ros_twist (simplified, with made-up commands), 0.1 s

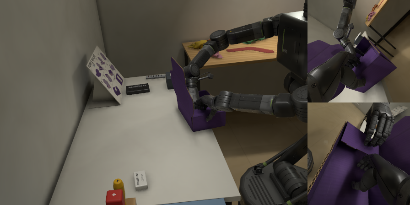R 518 -28 817, 0 0 -100, 12 99 0, 51, tips 15 13 124, 21 80 125, 4 78 125, -12 80 121, -27 82 109. L 487 85 878, 29 -34 -90, -5 93 -36, 52, tips 15 -14 124, 21 -81 126, 4 -79 125, -13 -80 121, -27 -82 109. Base. Camera 725 1232 1546, 0 -89 -45, -99 5 -10

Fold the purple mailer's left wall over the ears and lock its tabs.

right_twist: {linear: {x: -0.003, y: 0.000, z: 0.002}, angular: {x: 0.00, y: 0.00, z: 0.00}}
right_gripper: {position: 0.036}
right_thumb: {thumb_x: 0.000, thumb_y: 0.000, thumb_z: 0.000}
right_index: {index_x: 0.000, index_y: 0.000, index_z: 0.000}
right_middle: {middle_x: 0.000, middle_y: 0.000, middle_z: 0.000}
right_ring: {ring_x: 0.000, ring_y: 0.000, ring_z: 0.000}
right_little: {little_x: 0.000, little_y: 0.000, little_z: 0.000}
left_twist: {linear: {x: 0.015, y: -0.006, z: -0.025}, angular: {x: 0.67, y: -0.10, z: 0.19}}
left_gripper: {position: 0.051}
left_thumb: {thumb_x: 0.000, thumb_y: 0.000, thumb_z: 0.000}
left_index: {index_x: 0.000, index_y: 0.000, index_z: 0.000}
left_middle: {middle_x: 0.000, middle_y: 0.000, middle_z: 0.000}
left_ring: {ring_x: 0.000, ring_y: 0.000, ring_z: 0.000}
left_little: {little_x: 0.000, little_y: 0.000, little_z: 0.000}
cmd_vel: {linear: {x: 0.000, y: 0.000}, angular: {z: 0.00}}
